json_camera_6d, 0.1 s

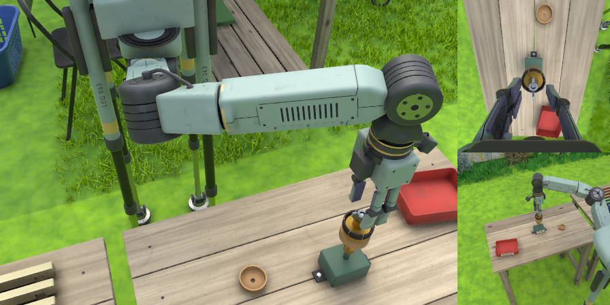R 231 89 733, 0 69 72, -34 -68 65, 45. Base. Camera 808, 0 -69 -72
{"arm": {"position": [0.231, 0.089, 0.733], "rotation": [-0.942, 0.243, -0.231, -0.335, -0.681, 0.651], "gripper": 0.045}, "base": [0.000, 0.000, 0.000]}

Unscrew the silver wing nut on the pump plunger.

{"arm": {"position": [0.231, 0.099, 0.743], "rotation": [-0.942, 0.243, -0.231, -0.335, -0.681, 0.650], "gripper": 0.009}, "base": [0.000, 0.000, 0.000]}
